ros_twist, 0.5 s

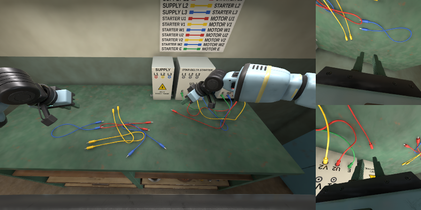R 610 -153 935, 33 37 -87, -72 69 2, 26. L 499 378 1009, 49 9 -87, -21 98 -1, 25. Base. Head 0 46. Camera 179 0 1347, 70 0 -72, 0 -100 0

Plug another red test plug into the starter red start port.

right_twist: {linear: {x: -0.005, y: 0.031, z: -0.040}, angular: {x: 0.01, y: 0.00, z: 0.08}}
right_gripper: {position: 0.026}
left_twist: {linear: {x: 0.000, y: 0.000, z: 0.000}, angular: {x: 0.00, y: 0.00, z: 0.00}}
left_gripper: {position: 0.025}
cmd_vel: {linear: {x: 0.000, y: 0.000}, angular: {z: 0.000}}
head: {pan: 0.00, tilt: 0.00}
